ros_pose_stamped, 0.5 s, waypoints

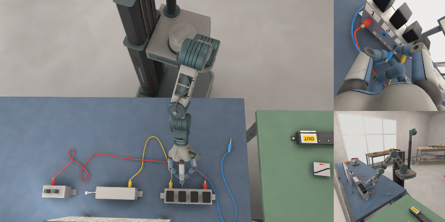R 278 -630 50, 28 -73 -62, -94 -35 -1, 11, tips 0 -19 158, 36 0 157, 0 11 156, 24 0 99. Base. Camera 307 -721 1292, -15 27 -95, 94 35 -5
pose: {position: {x: 0.2778, y: -0.6297, z: 0.0497}, orientation: {x: 0.739, y: -0.515, z: 0.359, w: 0.246}}
gripper: {position: 0.0105}
thumb: {thumb_x: 0.0000, thumb_y: -0.0189, thumb_z: 0.1580}
index: {index_x: 0.0364, index_y: 0.0000, index_z: 0.1575}
middle: {middle_x: 0.0000, middle_y: 0.0106, middle_z: 0.1561}
ring: {ring_x: 0.0237, ring_y: 0.0000, ring_z: 0.0986}
base: {forward: 0.0000, left: 0.0000, turn_left: 0.000}

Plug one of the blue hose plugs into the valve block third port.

pose: {position: {x: 0.2810, y: -0.6391, z: 0.0487}, orientation: {x: 0.739, y: -0.515, z: 0.359, w: 0.246}}
gripper: {position: 0.0000}
thumb: {thumb_x: 0.0000, thumb_y: -0.0170, thumb_z: 0.1572}
index: {index_x: 0.0360, index_y: 0.0000, index_z: 0.1577}
middle: {middle_x: 0.0000, middle_y: 0.0068, middle_z: 0.1540}
ring: {ring_x: 0.0237, ring_y: 0.0000, ring_z: 0.0994}
